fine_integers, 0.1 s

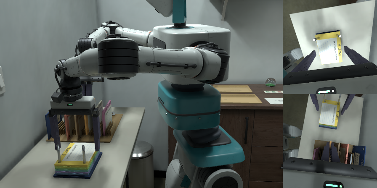R 422 -61 117, 9 33 -94, 97 -26 0, 5. L 448 126 70, 0 0 -100, 97 -26 0, 122. Base. Camera 360 1019 505, -14 -95 -29, -99 15 -3
42163,-6094,11736,-22965,-17665,-4048,536,44839,12646,6956,-24903,-19142,29,12220,0,0,0

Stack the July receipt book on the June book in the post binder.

42199,-5999,16936,-22980,-17676,-4040,0,44736,12687,11256,-25129,-18968,-42,12220,-10,0,-1
